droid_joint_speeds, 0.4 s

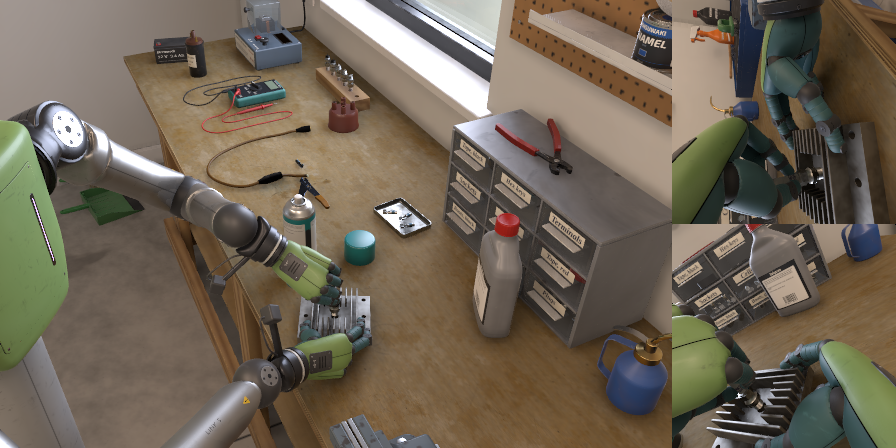R joints 57 20 -87 89 9 -16 128, 539 171 35, -11 91 -40, 99 12 1, 79, tips 15 2 125, 24 96 126, 7 96 125, -10 43 56, -22 42 51. L joints 26 38 -37 126 9 -81 -7, 531 209 71, 45 49 -74, -75 67 -1, 0, tips 17 -36 124, 17 -55 126, 7 -45 63, -10 -43 56, -22 -42 51. Camera 682 -644 887, -13 79 -60, 99 16 -1

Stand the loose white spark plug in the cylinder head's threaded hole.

[0.00, 0.00, 0.00, 0.00, 0.00, 0.00, 0.00, 0.33, 0.000, 0.000, 0.000, 0.000, 0.000, 0.000, 0.000, 0.000, 0.000, 0.000, 0.000, 0.000, 0.000, 0.000, 0.000, -0.04, 0.00, -0.02, -0.03, -0.04, 0.06, 0.01, 1.00, 0.000, 0.000, 0.000, 0.000, 0.000, 0.000, 0.000, 0.000, 0.000, 0.000, 0.000, 0.000, 0.000, 0.000, 0.000]
